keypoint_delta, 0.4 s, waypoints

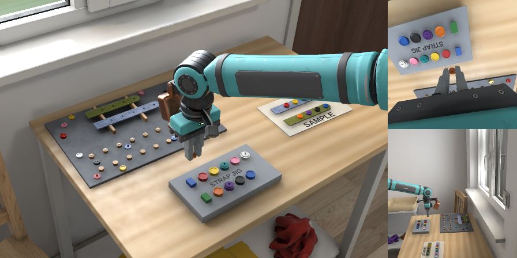R 36 830 906, 0 100 0, -80 0 -60, 15. Base. Camera 923, 3 64 77, 100 -4 0

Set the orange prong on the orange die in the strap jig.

R558517440488500490512500508 B500500500
